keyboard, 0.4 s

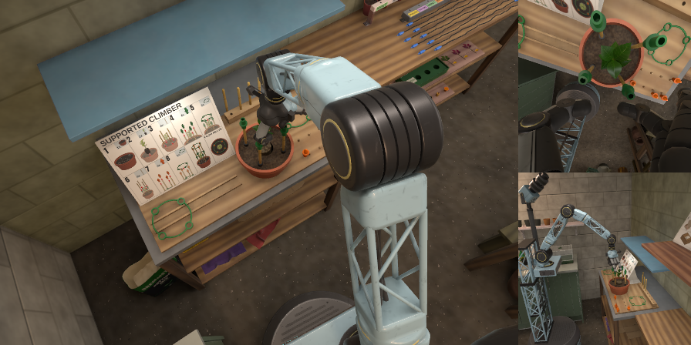R 22 910 578, 1 100 -2, 67 1 75, 40, tips 0 -33 158, 30 121 160, 0 30 160, -30 123 159. Base. Camera 2051, -3 90 43, 100 3 0

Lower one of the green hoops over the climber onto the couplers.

> a65 f8 s70 i1 e14 j1 index 0 1 -1 ring 0 1 -1
